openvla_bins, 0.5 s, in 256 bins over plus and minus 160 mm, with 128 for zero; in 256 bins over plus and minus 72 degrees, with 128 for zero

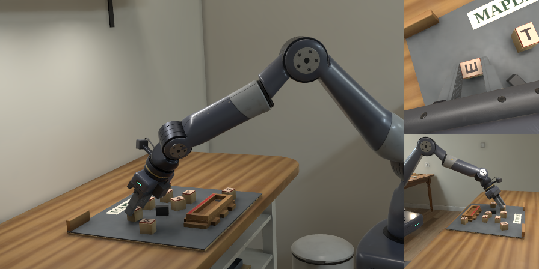R -165 180 1369, -46 75 47, 52 -20 83, 31. Camera 485, -5 -98 -20

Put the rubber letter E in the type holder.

137 89 118 127 112 125 47
